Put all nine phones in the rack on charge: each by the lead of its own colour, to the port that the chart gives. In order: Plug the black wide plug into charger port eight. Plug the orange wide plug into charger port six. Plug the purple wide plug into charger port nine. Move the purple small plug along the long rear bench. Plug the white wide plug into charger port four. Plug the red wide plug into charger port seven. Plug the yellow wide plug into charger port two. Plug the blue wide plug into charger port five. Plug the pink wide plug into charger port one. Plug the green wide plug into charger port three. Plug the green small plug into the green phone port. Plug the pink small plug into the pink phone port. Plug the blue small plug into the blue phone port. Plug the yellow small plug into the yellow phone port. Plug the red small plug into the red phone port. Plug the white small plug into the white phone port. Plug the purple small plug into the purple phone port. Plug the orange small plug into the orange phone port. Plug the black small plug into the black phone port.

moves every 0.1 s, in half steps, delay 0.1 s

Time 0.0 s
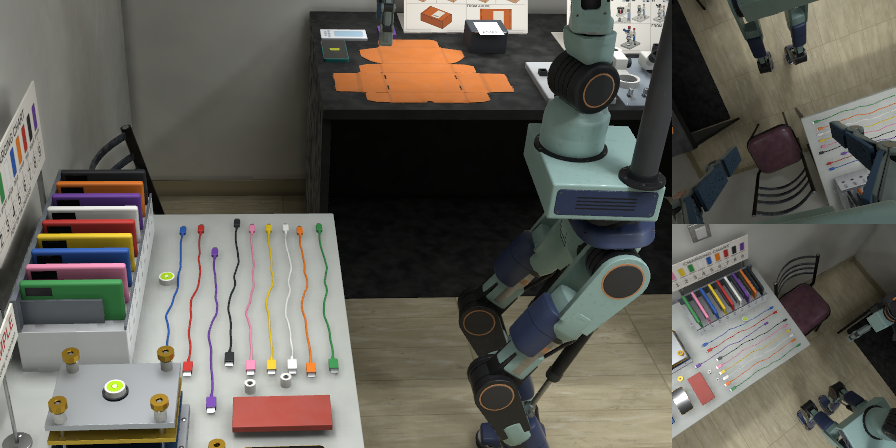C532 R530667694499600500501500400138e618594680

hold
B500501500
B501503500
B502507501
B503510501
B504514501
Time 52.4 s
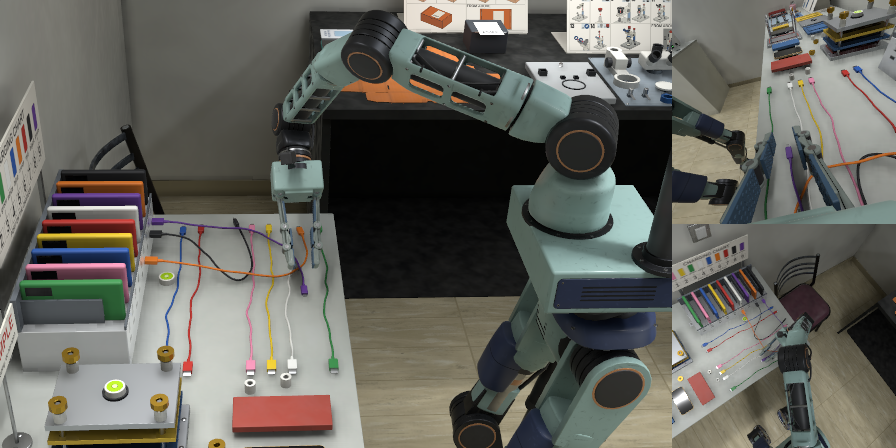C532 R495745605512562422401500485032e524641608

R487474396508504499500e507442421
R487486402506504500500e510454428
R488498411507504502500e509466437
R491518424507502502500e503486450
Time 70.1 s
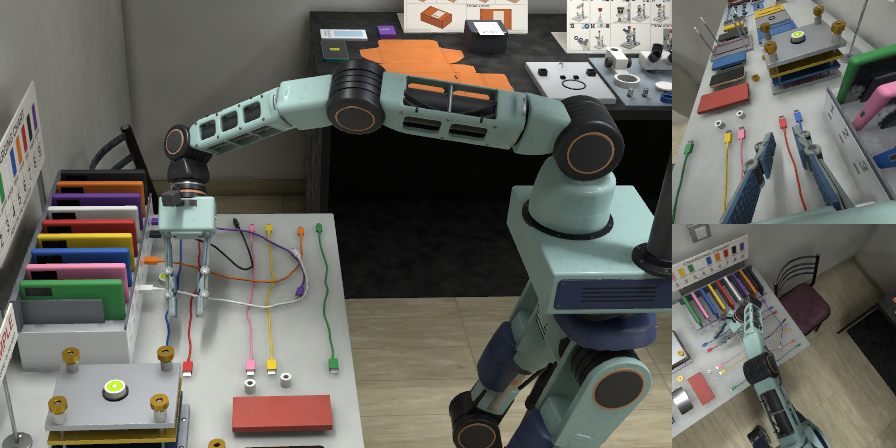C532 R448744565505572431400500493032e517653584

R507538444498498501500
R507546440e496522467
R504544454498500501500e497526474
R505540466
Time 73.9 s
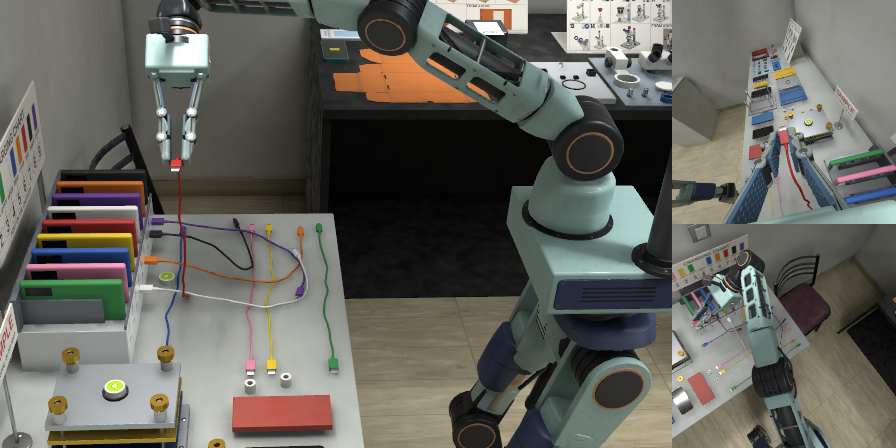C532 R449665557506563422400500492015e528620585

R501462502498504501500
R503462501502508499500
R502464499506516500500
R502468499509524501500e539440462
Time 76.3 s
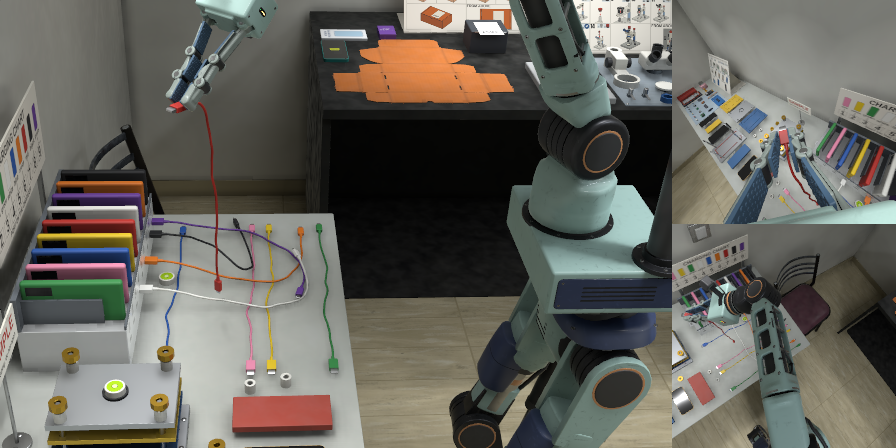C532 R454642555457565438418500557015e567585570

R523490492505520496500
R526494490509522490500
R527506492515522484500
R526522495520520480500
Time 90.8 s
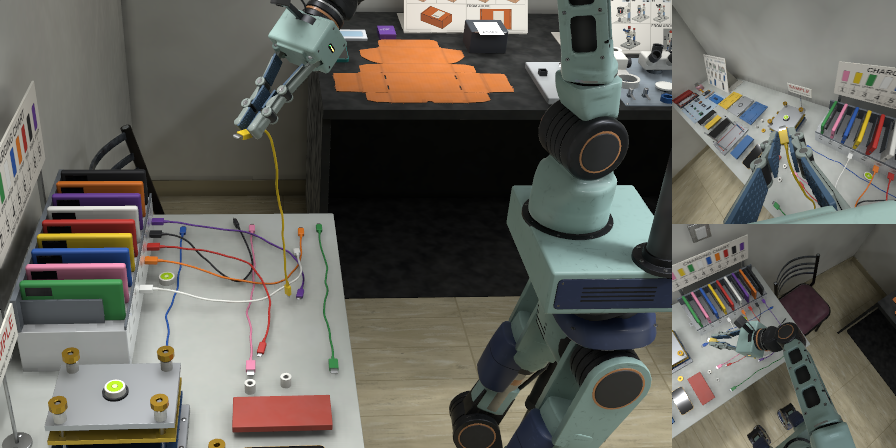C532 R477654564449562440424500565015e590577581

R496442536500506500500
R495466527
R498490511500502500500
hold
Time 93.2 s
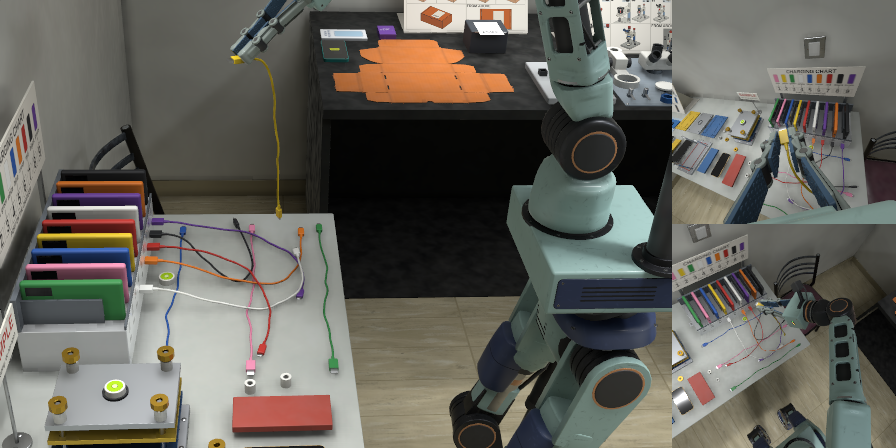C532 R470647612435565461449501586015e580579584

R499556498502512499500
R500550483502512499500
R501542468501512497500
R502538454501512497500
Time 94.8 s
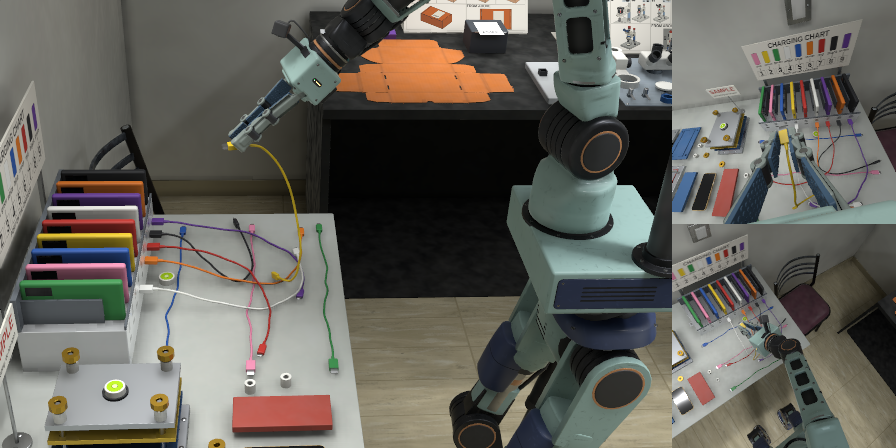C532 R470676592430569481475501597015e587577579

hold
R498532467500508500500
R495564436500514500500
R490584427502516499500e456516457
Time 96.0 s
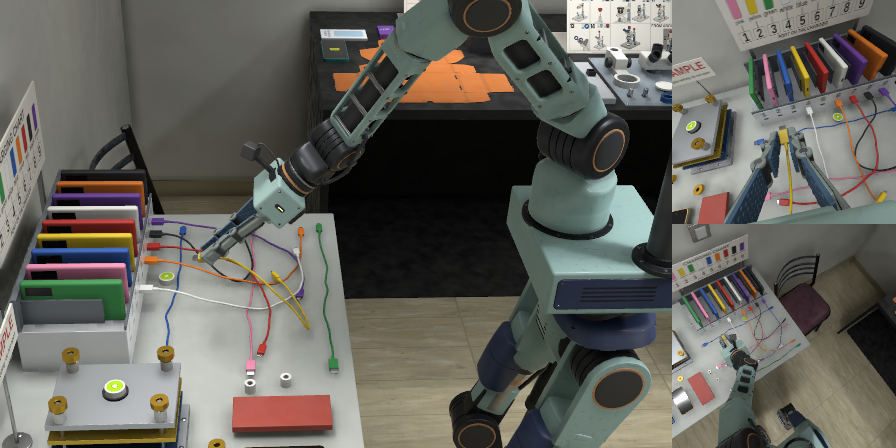C532 R458723570429571495492500600015e552603546

R471550490
R476538492
R479530495
R480524497
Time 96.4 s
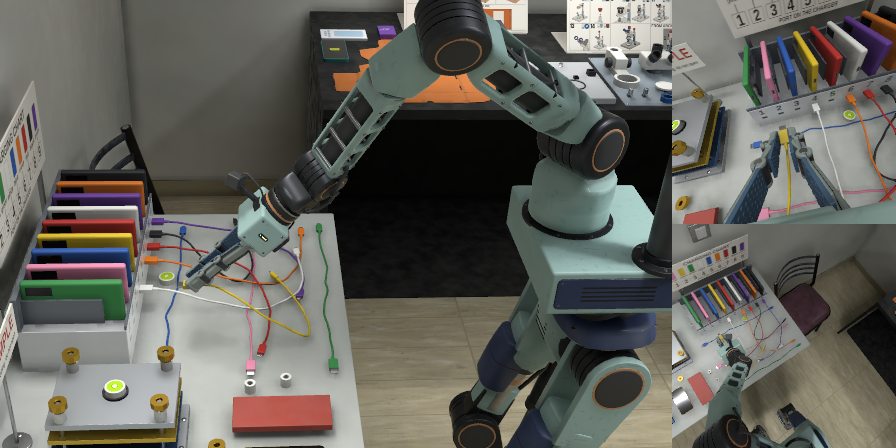C532 R453732568429570494492500600015e546610543

R480522497
R480524497
R480524497
R480524499
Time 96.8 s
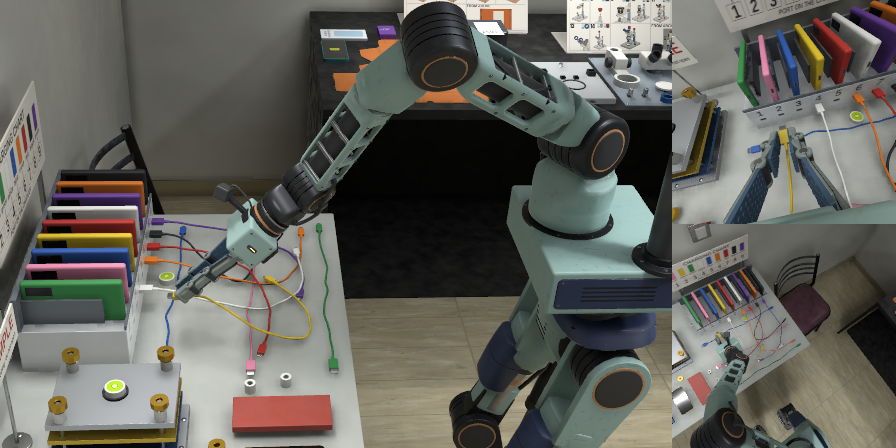C532 R449737567429570494492500600015e541616543

R480524497
R480522497
R480524497
R480524497
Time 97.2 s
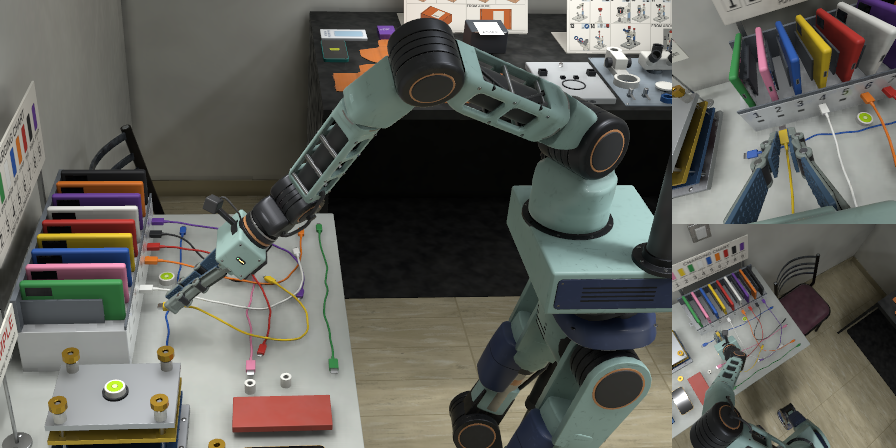C532 R444742567429570494492500600015e538622542

R480524499
R480524499
R482522496
R488512496
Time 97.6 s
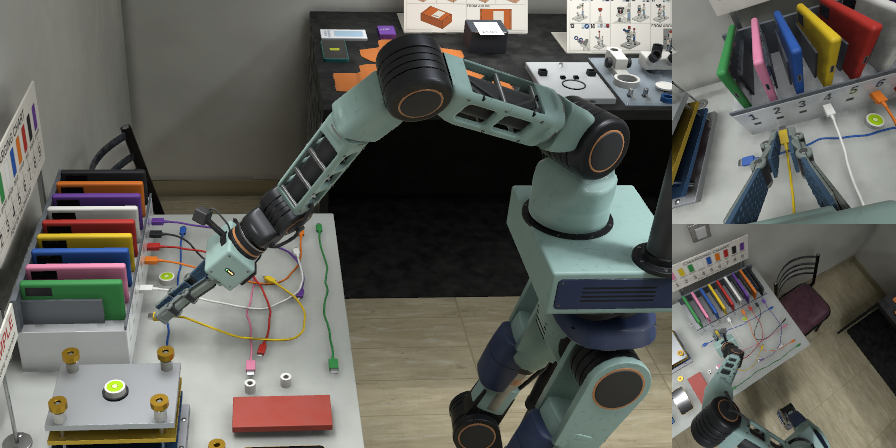C532 R440748566429570494492500600015e534627542

R497504499
hold
hold
R487496500501500497500
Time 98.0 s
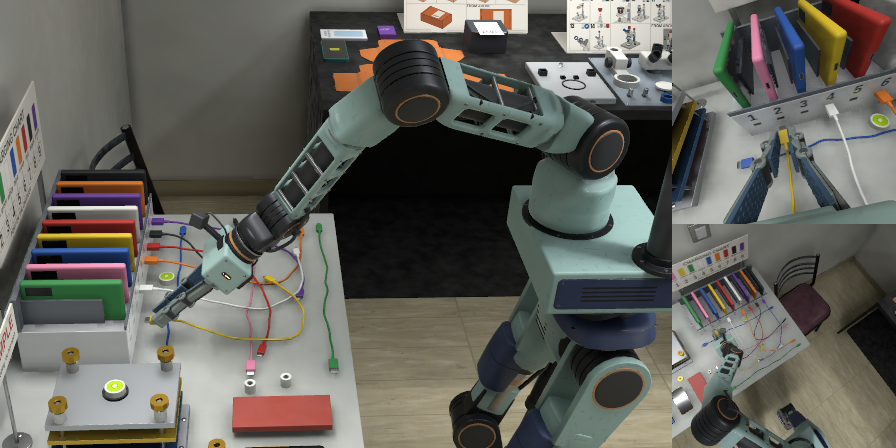C532 R439749566429570494492500600015e533629542

R475494501
R478496499
R489502498
R495504498
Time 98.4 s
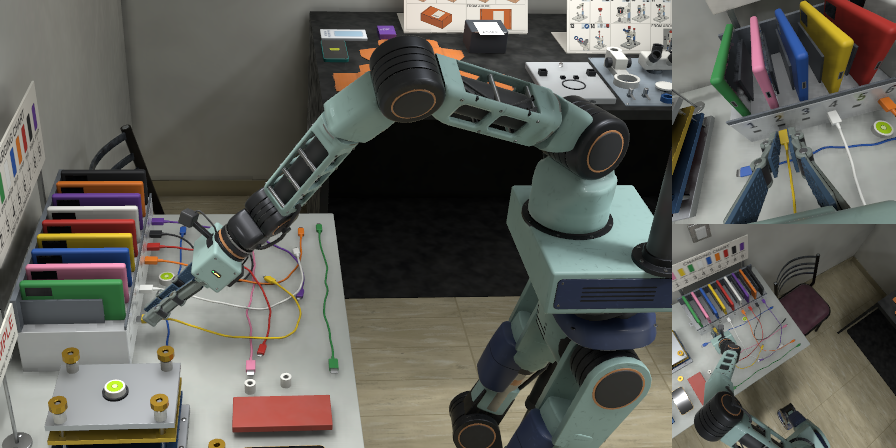C532 R435748566430571495492500600015e532629545

R496506500
R494502500
R492500501
R485498499
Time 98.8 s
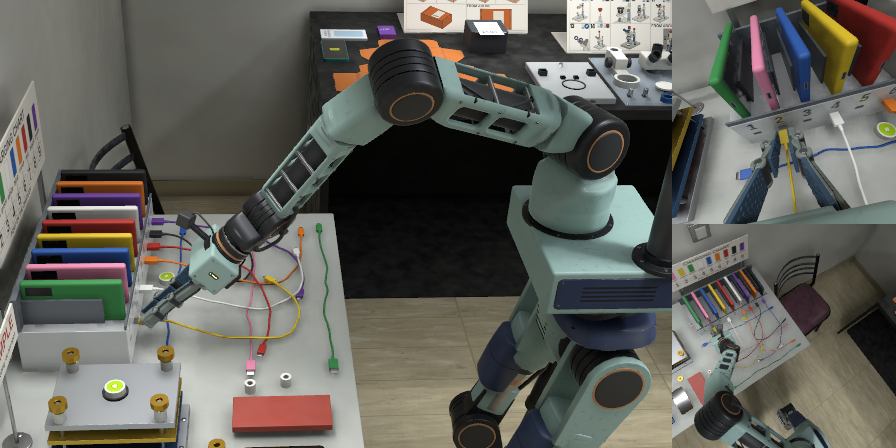C532 R434749566430571495492500600015e532630545

R478498499
R474498499
R474498499
R478498499
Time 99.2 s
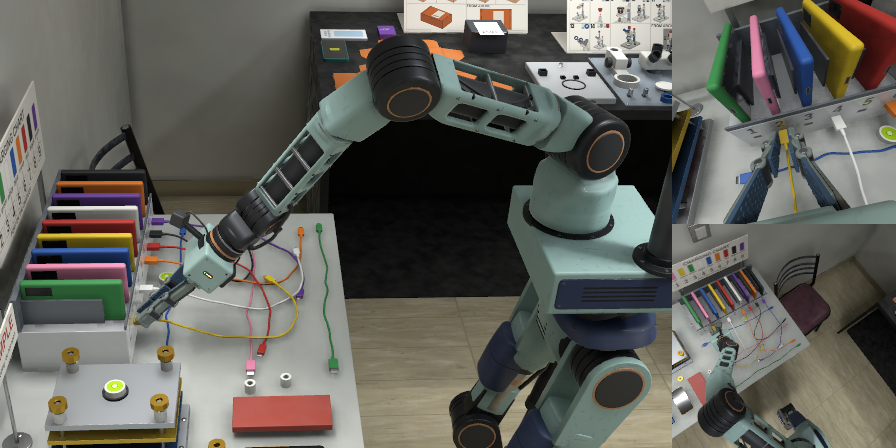C532 R432749565431572495492500600015e530630548

R483498500
R491498499
R498498501
R500498500
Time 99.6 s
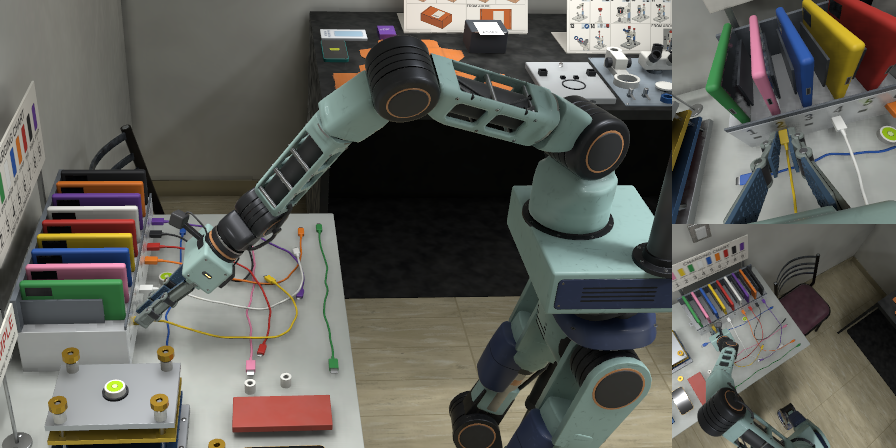C532 R432749565430572495492500600015e531630547

hold
hold
R498498501500500500512
hold
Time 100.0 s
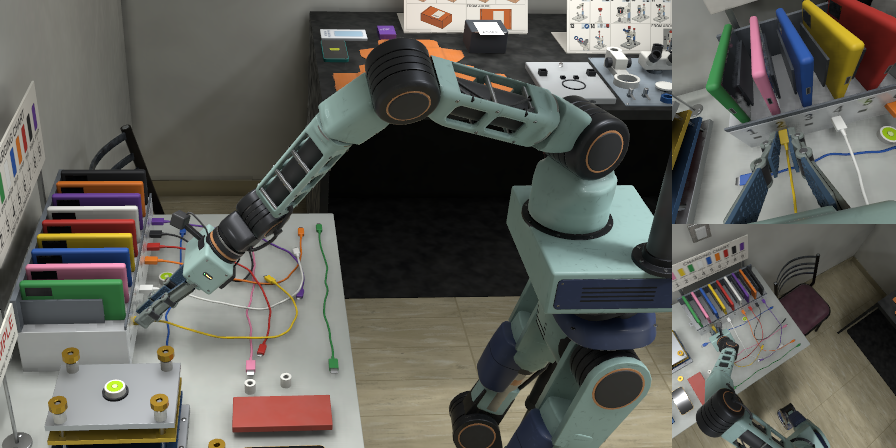C532 R432749565430572495492500600016e531630546

hold
hold
R515490501500498500505
R539472502500496500500
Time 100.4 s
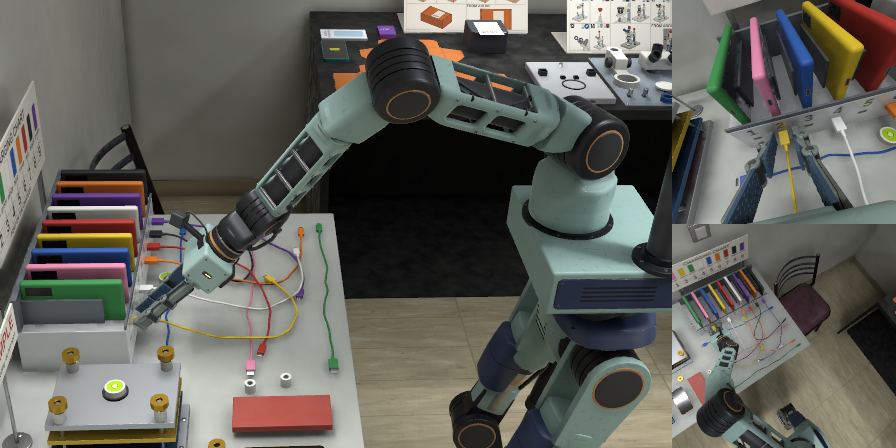C532 R432749565430572495492500600029e531630547

R548464503499488498500
R539470502500480496500
R525482505502474493500
R518488502501468491500
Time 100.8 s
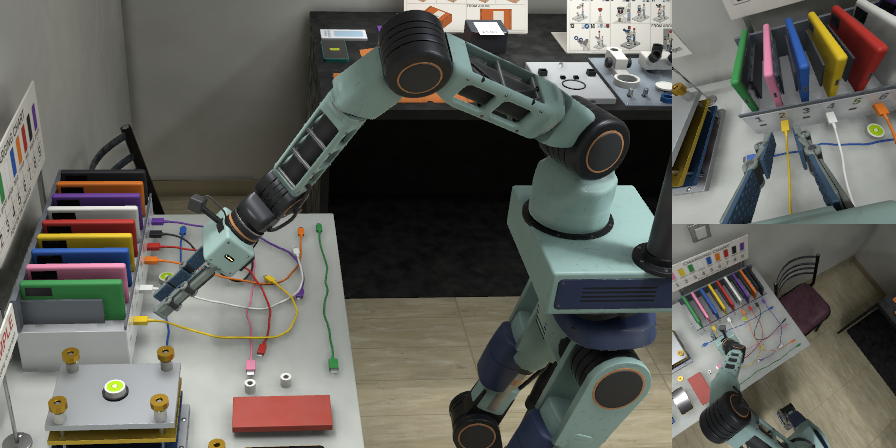C532 R441742566432573488481500598032e534621549

R511490502501464491500e492482558
R509490501502464493500
R508492499504464492500
R506492498504464492500
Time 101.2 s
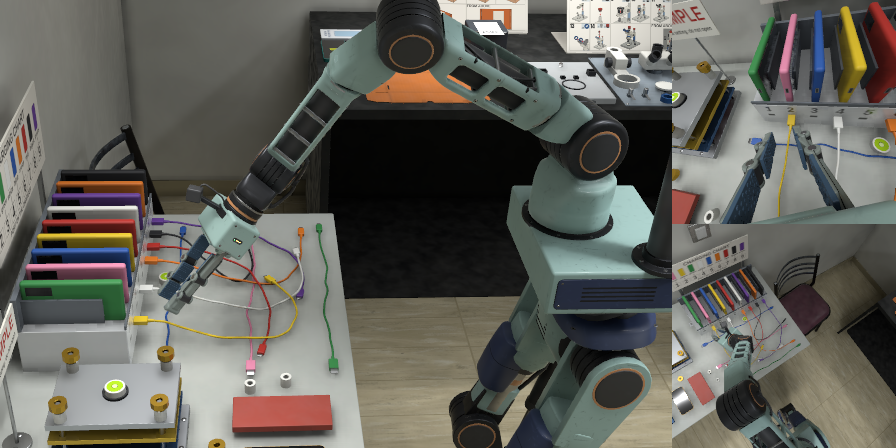C532 R443740566442576473457499590032e533617560

R503494497502464493500
R500496494502464495500
R495496493503464497500
R493496492503464497500
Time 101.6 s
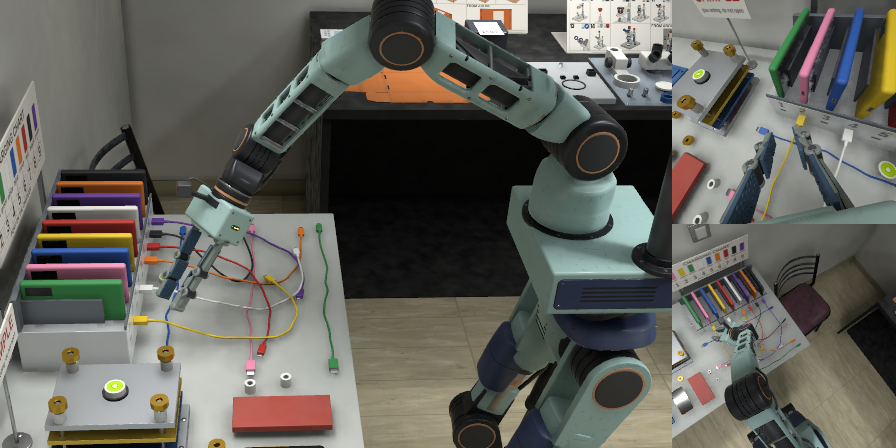C532 R443738565454580460434500575032e531619566

R490496491501464497500
R490494491501464497500
R491492493502464499500
R491492493500464500500
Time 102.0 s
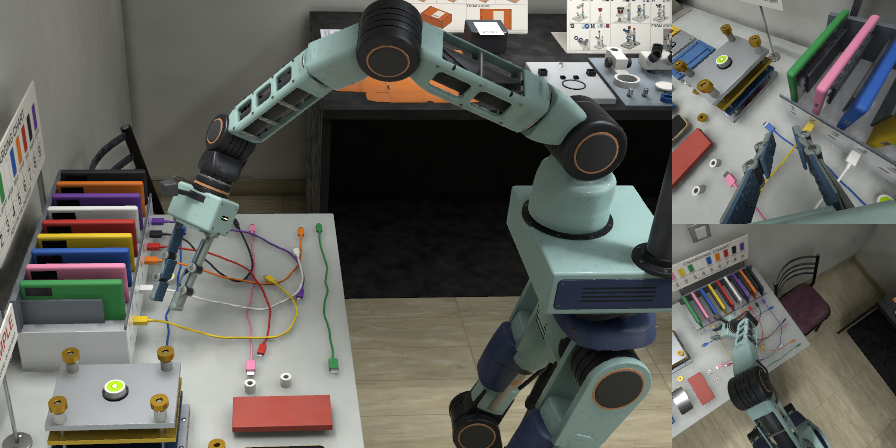C532 R441737563470581450415500552032e526626570

R491496493500464500500
R491496493500464500500
R492500495500466500500
R492506495498466501500
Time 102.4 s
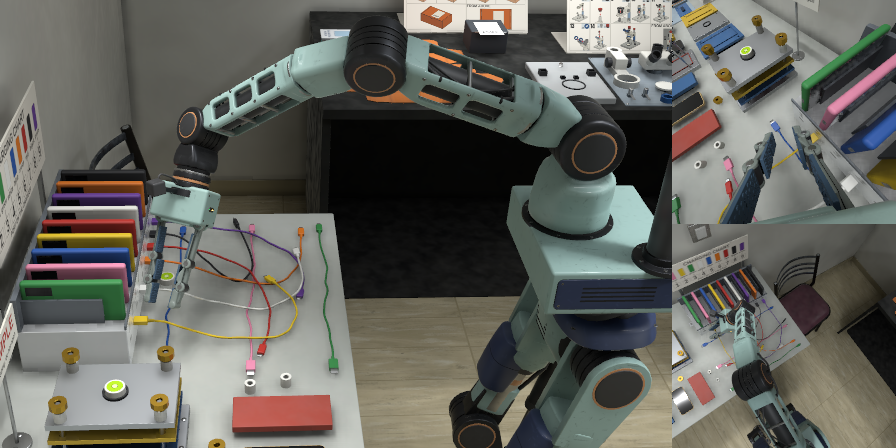C532 R439736562483582445405500530032e523632573

R494512496496466501500
R496516495496466501500
R496520495498468501500
R496524495498472501500
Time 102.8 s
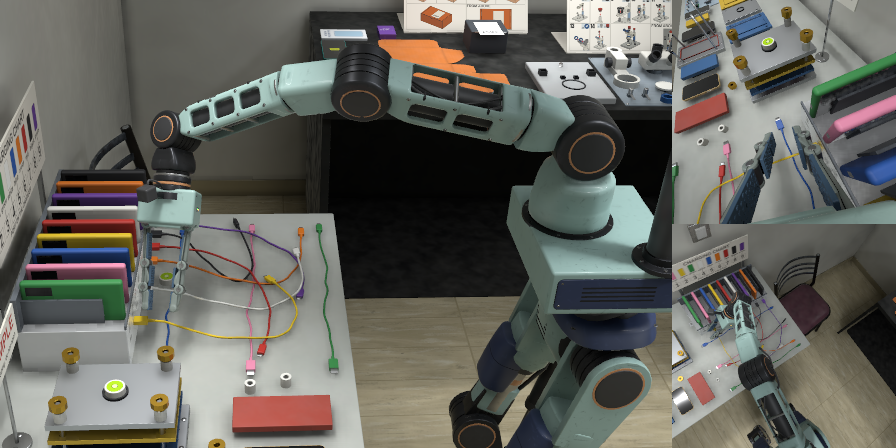C532 R438739561499581441400500502032e517650581

R499522496498480501500
hold
hold
hold
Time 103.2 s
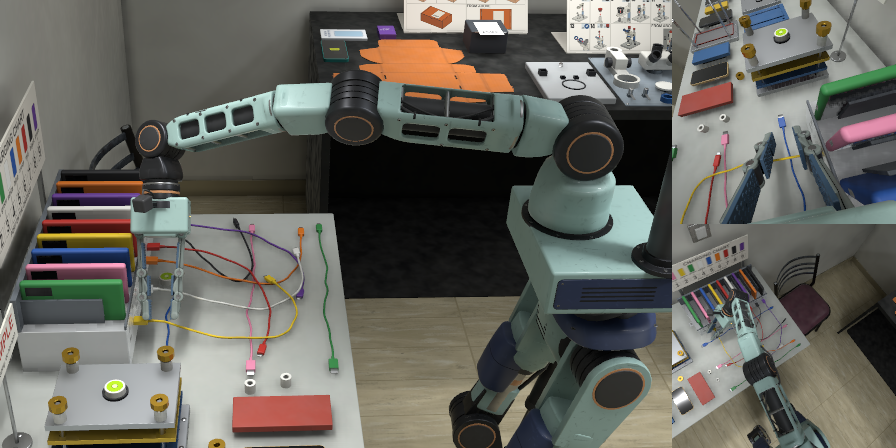C532 R438742560504580440400500493032e516658584

hold
R503524473497500499491
R507546450
R506556447
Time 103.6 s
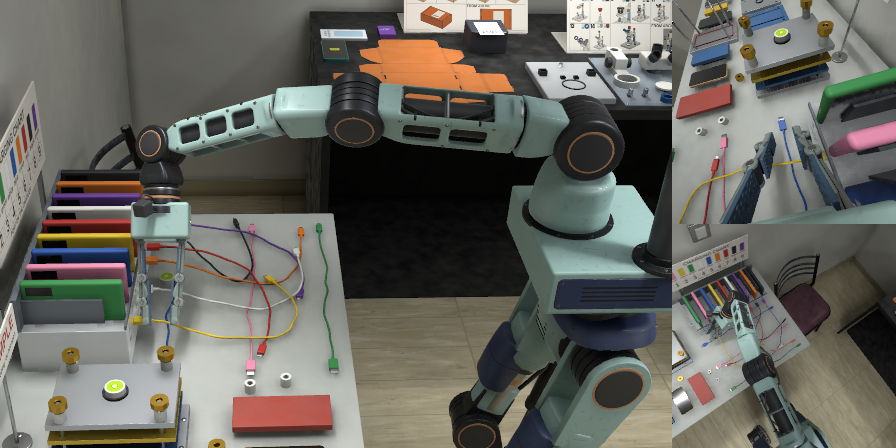C532 R439745557505579439400500493030e516659583

R504548460498500501500
R505542473
R502536482498500501500
R500528489
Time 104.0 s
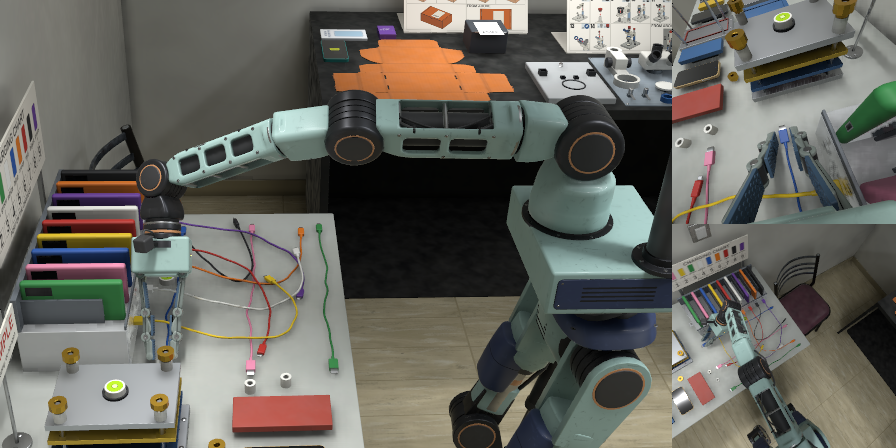C532 R440756548505579439400500492023e516666579

R499520498
R500510500
hold
hold
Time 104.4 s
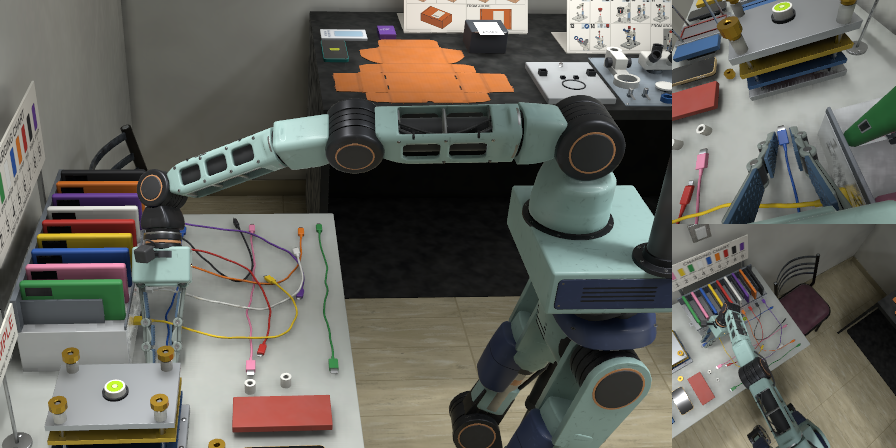C532 R440759548505579438400500493023e516668579

R500504500500500500490
R500504500500500500490
R500504500500500500490
R498504501500500500484
hold
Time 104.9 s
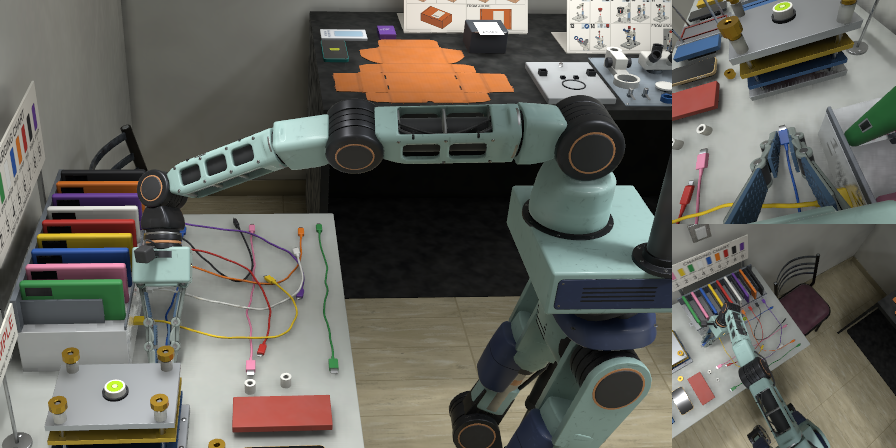C532 R440759548505578438400500492016e516668579

hold
hold
hold
hold
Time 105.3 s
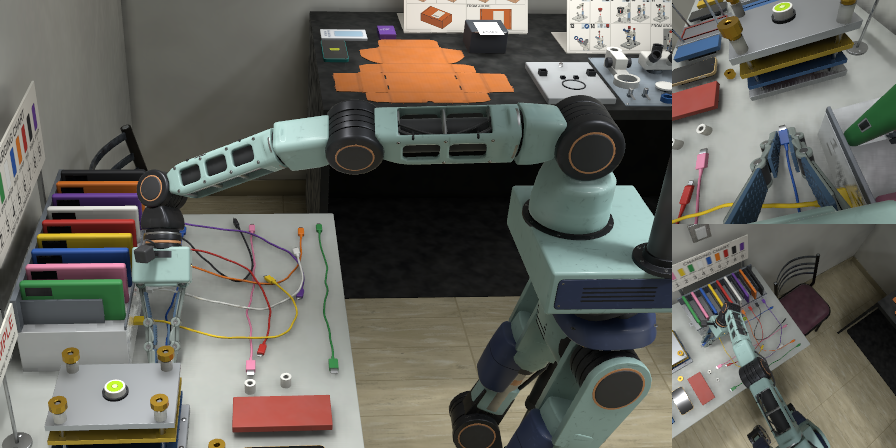C532 R440759548505578438400500492016e516669580

hold
hold
hold
R520466503
R542426504e509372456
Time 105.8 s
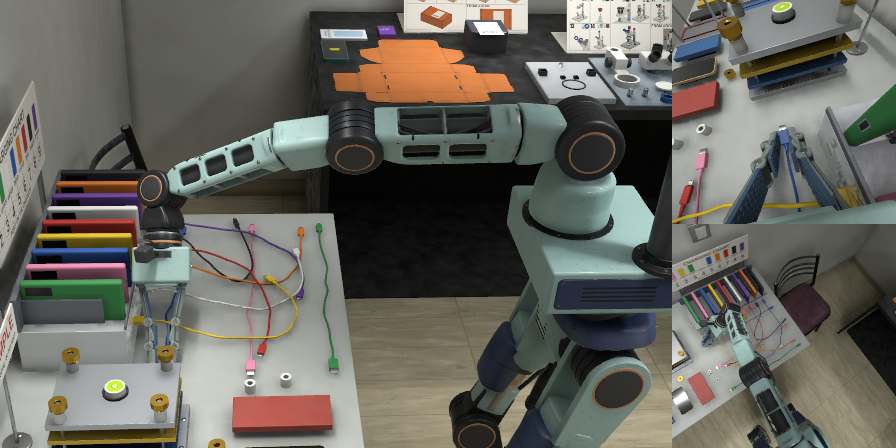C532 R440759548505578438400500492015e516669580

R551398500496500501500
R549398501493500498500
R541396502486498497500
R535394502482498496500
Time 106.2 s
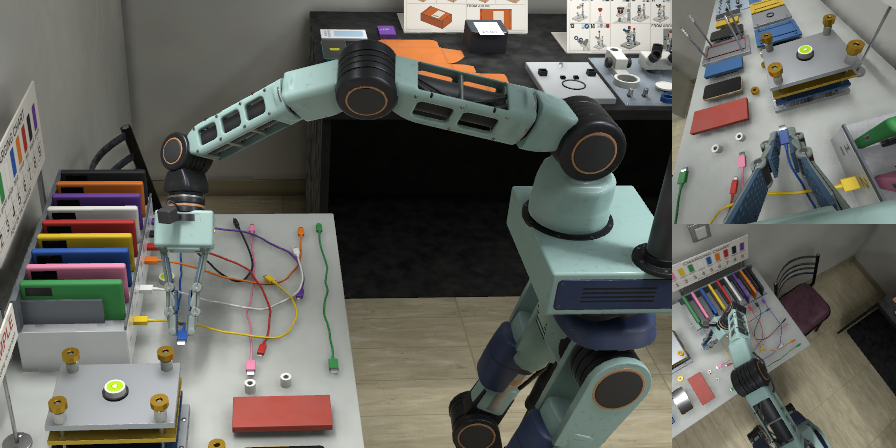C532 R450738548503576435400499494015e520642573

R530394502477498496500
R527390498475498496500e519450523
R523390500475498496500e517458522
R519390499473498497500e518462525
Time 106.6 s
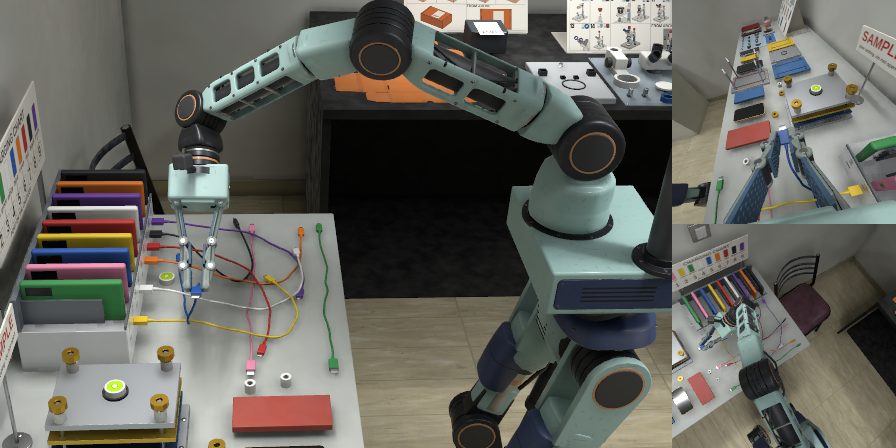C532 R456715548505564424400499493015e525627577

R515390499473498497500
R510390498473500497500
R508392497473500497500
R506400498476500498500
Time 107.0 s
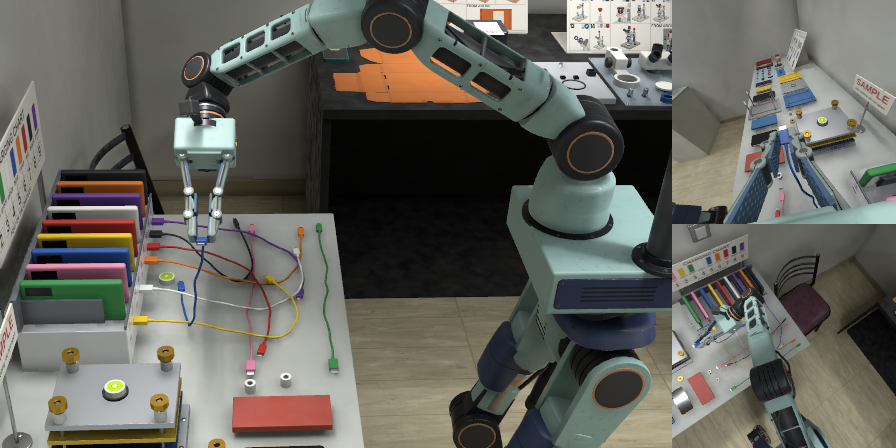C532 R459691548506549413400500493015e529619583

R501412497478498499500
R501422497480498499500
R499436498484500497500
R499446498487500499500e506492504
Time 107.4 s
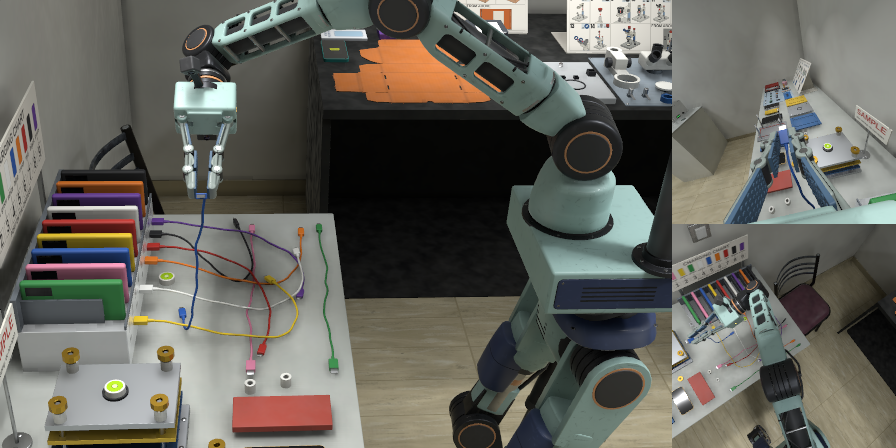C532 R460673548507535407400500493015e532615587

R501452497489500500500e504494500
R501458497489500500500
R500452500491500499500
R498444501493500498500
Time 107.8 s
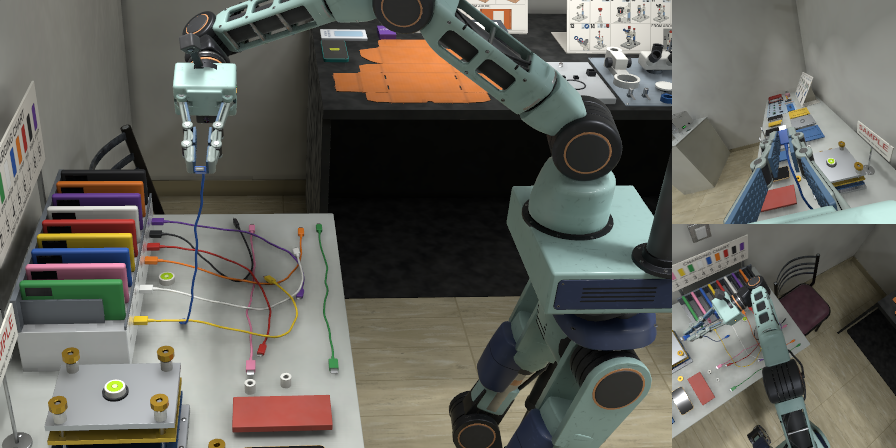C532 R460662547507527404400500493015e533613588

R501432502496500500500
R503424508498502501500e523472517
R504426522503506501500e530466519
R502434535507510502500
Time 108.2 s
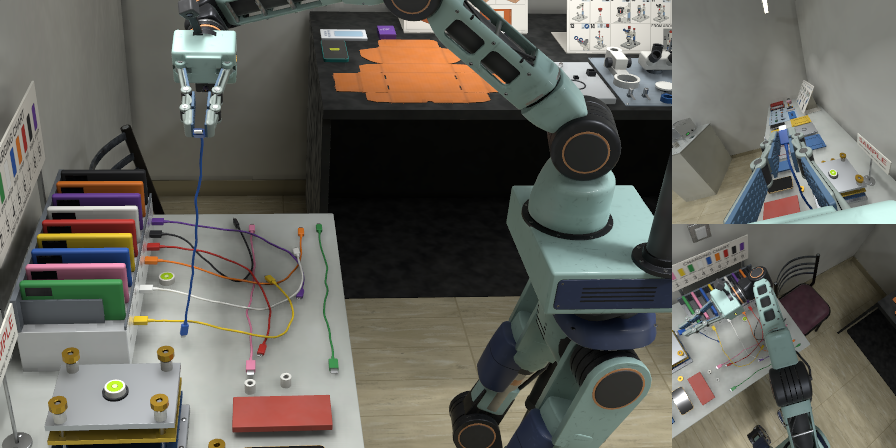C532 R460645549505526404400500495015e538607591

R501462525506508500500
R501486508
hold
hold
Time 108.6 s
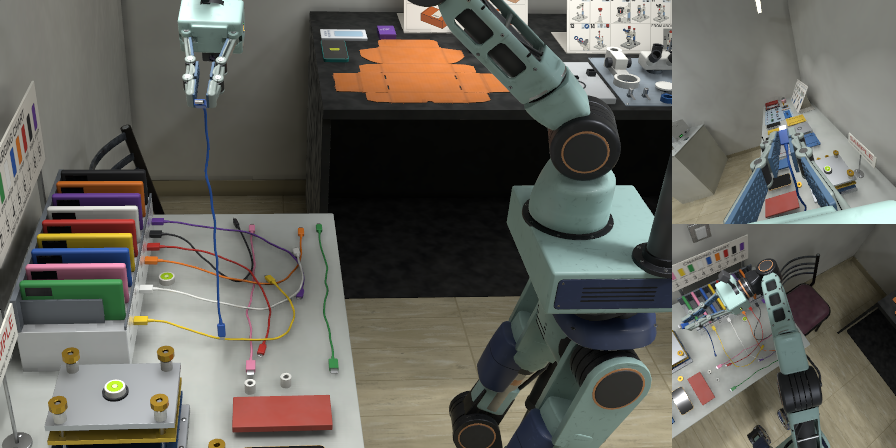C532 R460640553502529404400500498015e541604592

hold
hold
hold
R501500502
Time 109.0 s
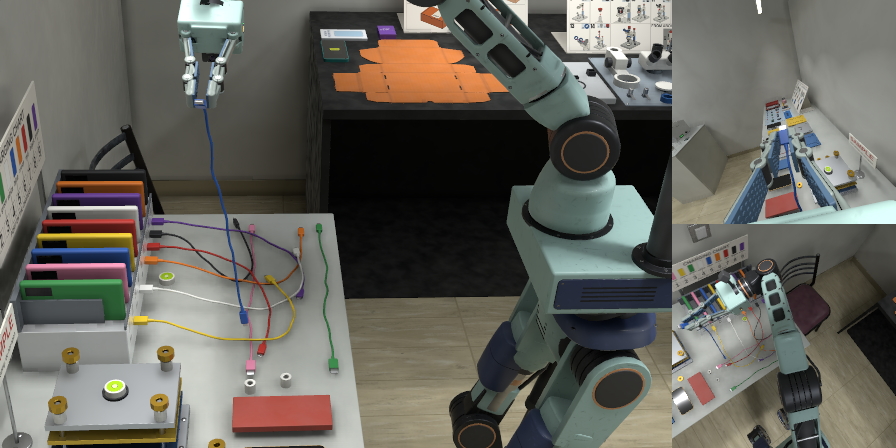C532 R460640553502529404400500498015e541604592

R503500514
R505500526
R506500534
R506498540502500499500e505502524
